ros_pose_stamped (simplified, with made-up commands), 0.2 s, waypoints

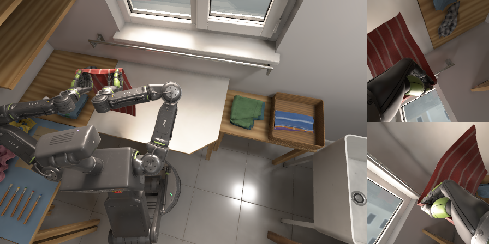R 480 -54 1179, 98 -4 21, 21 1 -98, 0, tips 17 41 125, 25 50 125, 4 46 125, -13 47 122, -28 49 109. L 492 139 1179, 98 -4 21, -21 0 98, 0, tips 12 -39 125, 20 -46 124, 4 -47 125, -13 -47 122, -27 -49 109. Base. Camera -115 -402 1887, 39 5 -92, -5 -100 -7
right_pose: {position: {x: 0.4799, y: -0.0536, z: 1.1794}, orientation: {x: -0.434, y: 0.457, z: -0.555, w: 0.543}}
right_gripper: {position: 0.0000}
right_thumb: {thumb_x: 0.0169, thumb_y: 0.0405, thumb_z: 0.1245}
right_index: {index_x: 0.0247, index_y: 0.0496, index_z: 0.1255}
right_middle: {middle_x: 0.0041, middle_y: 0.0463, middle_z: 0.1252}
right_ring: {ring_x: -0.0128, ring_y: 0.0469, ring_z: 0.1217}
right_little: {little_x: -0.0276, little_y: 0.0489, little_z: 0.1092}
left_pose: {position: {x: 0.4918, y: 0.1390, z: 1.1786}, orientation: {x: 0.456, y: 0.435, z: 0.539, w: 0.559}}
left_gripper: {position: 0.0000}
left_thumb: {thumb_x: 0.0122, thumb_y: -0.0388, thumb_z: 0.1253}
left_index: {index_x: 0.0203, index_y: -0.0463, index_z: 0.1242}
left_middle: {middle_x: 0.0037, middle_y: -0.0474, middle_z: 0.1250}
left_ring: {ring_x: -0.0125, ring_y: -0.0469, ring_z: 0.1217}
left_little: {little_x: -0.0275, little_y: -0.0493, little_z: 0.1094}
base: {forward: 0.0000, left: 0.0000, turn_left: 0.000}

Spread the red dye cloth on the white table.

right_pose: {position: {x: 0.4793, y: -0.0545, z: 1.1813}, orientation: {x: -0.434, y: 0.458, z: -0.554, w: 0.543}}
right_thumb: {thumb_x: 0.0177, thumb_y: 0.0630, thumb_z: 0.1146}
right_index: {index_x: 0.0193, index_y: 0.0369, index_z: 0.1198}
right_middle: {middle_x: 0.0049, middle_y: 0.0411, middle_z: 0.1216}
right_ring: {ring_x: -0.0128, ring_y: 0.0471, ring_z: 0.1216}
right_little: {little_x: -0.0275, little_y: 0.0497, little_z: 0.1092}
left_pose: {position: {x: 0.4914, y: 0.1385, z: 1.1800}, orientation: {x: 0.456, y: 0.435, z: 0.540, w: 0.558}}
left_gripper: {position: 0.0005}
left_thumb: {thumb_x: 0.0173, thumb_y: -0.0648, thumb_z: 0.1150}
left_index: {index_x: 0.0192, index_y: -0.0354, index_z: 0.1193}
left_middle: {middle_x: 0.0047, middle_y: -0.0416, middle_z: 0.1221}
left_ring: {ring_x: -0.0125, ring_y: -0.0471, ring_z: 0.1216}
left_little: {little_x: -0.0275, little_y: -0.0495, little_z: 0.1093}
base: {forward: 0.0000, left: -0.0001, turn_left: 0.000}
